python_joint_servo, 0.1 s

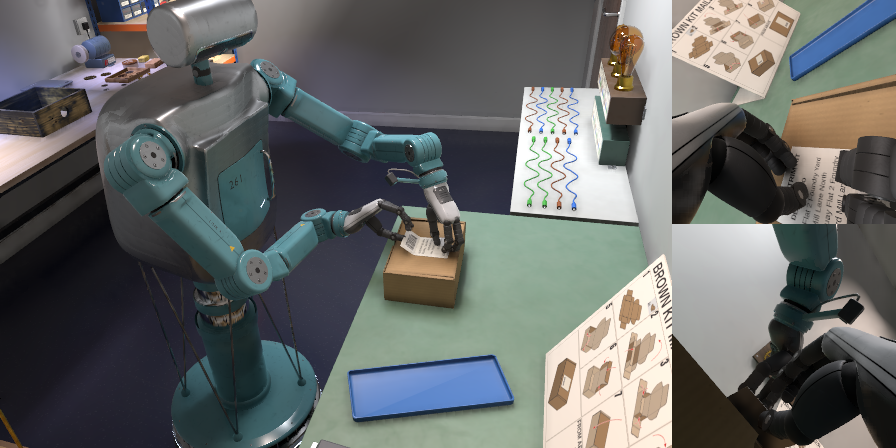R joints 40 -3 -86 82 -73 -84 85, 495 91 873, 91 -8 -40, 41 13 90, 21, tips 16 27 125, 21 62 125, 4 62 125. L joints 56 22 -44 89 47 -71 1, 585 88 851, 1 -1 -100, -75 66 -1, 19, tips 17 -30 122, 21 -63 123, 5 -66 123. Torso joints 258. Base. Camera 806 -968 1582, -35 77 -52, 93 37 -8
right.servo_j([0.698, -0.053, -1.510, 1.423, -1.279, -1.469, 1.487])
right.gripper.move(0.021)
right.move_thumb(0.016, 0.027, 0.125)
right.move_index(0.021, 0.062, 0.125)
right.move_middle(0.004, 0.062, 0.125)
left.servo_j([0.980, 0.389, -0.771, 1.545, 0.820, -1.240, 0.010])
left.gripper.move(0.019)
left.move_thumb(0.017, -0.030, 0.122)
left.move_index(0.021, -0.063, 0.123)
left.move_middle(0.005, -0.066, 0.123)
torso.move(0.258)
base.move(0.000, 0.000, 0.000)

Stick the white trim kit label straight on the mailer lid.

right.servo_j([0.675, -0.047, -1.522, 1.470, -1.294, -1.491, 1.453])
right.gripper.move(0.005)
right.move_thumb(0.013, 0.036, 0.122)
right.move_index(0.021, 0.061, 0.125)
left.servo_j([0.964, 0.391, -0.778, 1.526, 0.812, -1.220, -0.003])
left.gripper.move(0.027)
left.move_thumb(0.016, -0.027, 0.124)
left.move_index(0.021, -0.069, 0.125)
left.move_middle(0.004, -0.071, 0.125)
